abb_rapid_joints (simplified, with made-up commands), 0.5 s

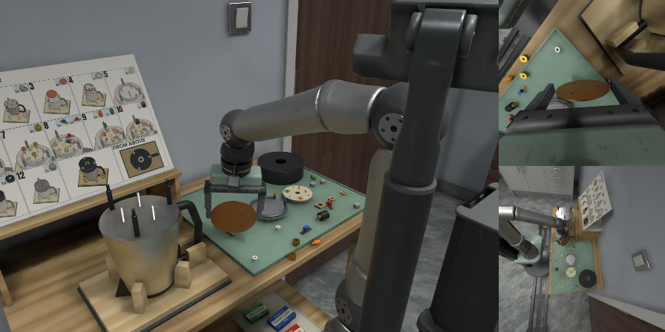R joints 15 -10 22 123 3 60 -138, 381 57 108, 11 0 -99, 59 80 6, 108. Torso joints 309. Base. Camera -243 508 620, 70 -56 -45, -63 -78 0
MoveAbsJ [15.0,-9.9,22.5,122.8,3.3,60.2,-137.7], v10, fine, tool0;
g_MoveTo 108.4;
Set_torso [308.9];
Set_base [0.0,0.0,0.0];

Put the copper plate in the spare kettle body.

MoveAbsJ [13.3,-5.0,26.6,95.9,0.1,84.0,-117.8], v300, fine, tool0;
g_MoveTo 98.3;
Set_base [-0.1,0.1,0.0];
